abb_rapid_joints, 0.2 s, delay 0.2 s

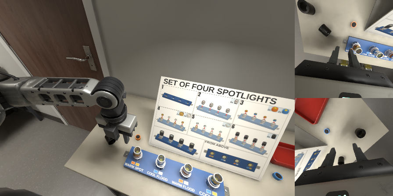R joints 85 98 -98 124 -97 78 -110, 290 -410 112, 0 0 -100, -68 -73 0, 54. L joints 71 53 -82 134 77 -92 77, 305 168 119, 0 0 -100, -5 -100 0, 29. Torso joints 428. Base. Camera 120 22 508, 71 20 -67, 27 -96 0
T_ROB_R: MoveAbsJ [84.7,97.8,-98.2,124.0,-97.1,78.4,-110.2], vmax, fine, tool0;
T_ROB_R: g_MoveTo 54.1;
T_ROB_L: MoveAbsJ [71.1,53.1,-82.5,133.8,76.6,-92.3,76.8], vmax, fine, tool0;
T_ROB_L: g_MoveTo 29.1;
Set_torso [427.9];
Set_base [0.0,0.0,0.0];

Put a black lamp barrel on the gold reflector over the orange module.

T_ROB_L: MoveAbsJ [70.3,56.9,-80.5,126.3,84.7,-92.4,76.7], vmax, fine, tool0;
T_ROB_L: g_MoveTo 52.1;
Set_base [0.1,-0.1,0.0];
